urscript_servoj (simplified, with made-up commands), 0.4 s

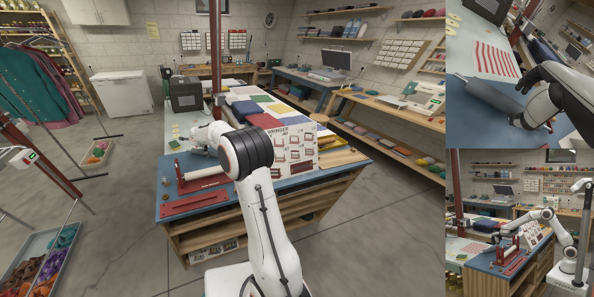R joints -16 30 92 -72 39 76, 793 105 66, 19 -9 -98, 89 -40 21, 64, tips 21 24 177, 33 109 178, 9 109 178, -14 57 94, -30 55 84. Torso joints 457. Base. Camera 27 143 676, 77 -13 -62, -16 -99 0
servoj([-0.2795, 0.5153, 1.6049, -1.2561, 0.6770, 1.3348])
rq_move(135)
set_thumb([0.021, 0.024, 0.177])
set_index([0.033, 0.109, 0.178])
set_middle([0.009, 0.109, 0.178])
set_ring([-0.014, 0.057, 0.094])
set_little([-0.030, 0.055, 0.084])
set_torso([0.457])
set_base([0.000, 0.000, 0.0000])

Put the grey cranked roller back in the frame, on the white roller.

servoj([-0.2799, 0.5568, 1.6314, -1.3618, 0.6412, 1.4767])
set_ring([-0.014, 0.058, 0.093])
set_little([-0.030, 0.055, 0.085])
set_base([0.000, 0.000, -0.0001])
